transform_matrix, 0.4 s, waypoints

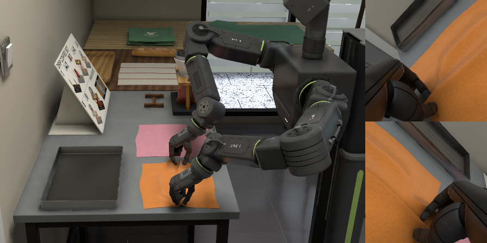R 443 9 13, -2 0 -100, 100 -5 -2, 7, tips 12 25 104, 13 51 105, 5 37 61, -8 34 52, -18 33 47. L 454 240 12, 0 0 -100, -100 5 0, 0, tips 13 -31 103, 14 -50 104, 6 -38 52, -8 -36 47, -18 -35 43. Base. Camera 561 1443 795, -8 -91 -41, -100 8 2
right matrix: 0.045 0.999 -0.017 0.443 0.999 -0.045 0.001 0.009 0.000 -0.017 -1.000 0.013; gripper: 0.007; thumb: 0.012 0.025 0.104; index: 0.013 0.051 0.105; middle: 0.005 0.037 0.061; ring: -0.008 0.034 0.052; little: -0.018 0.033 0.047
left matrix: -0.051 -0.999 -0.003 0.454 -0.999 0.051 -0.004 0.240 0.004 0.003 -1.000 0.012; gripper: 0.000; thumb: 0.013 -0.031 0.103; index: 0.014 -0.050 0.104; middle: 0.006 -0.038 0.052; ring: -0.008 -0.036 0.047; little: -0.018 -0.035 0.043
base: 0.000 0.000 0.000

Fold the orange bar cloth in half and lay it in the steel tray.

right matrix: 0.046 0.999 -0.017 0.444 0.999 -0.046 0.000 0.009 0.000 -0.017 -1.000 0.013; gripper: 0.020; thumb: 0.012 0.017 0.104; index: 0.012 0.067 0.105; middle: 0.005 0.037 0.062; ring: -0.008 0.034 0.056; little: -0.017 0.032 0.050
left matrix: -0.050 -0.999 -0.004 0.456 -0.999 0.050 -0.004 0.240 0.004 0.003 -1.000 0.008; thumb: 0.014 -0.040 0.100; index: 0.014 -0.045 0.102; middle: 0.006 -0.037 0.053; little: -0.018 -0.034 0.043
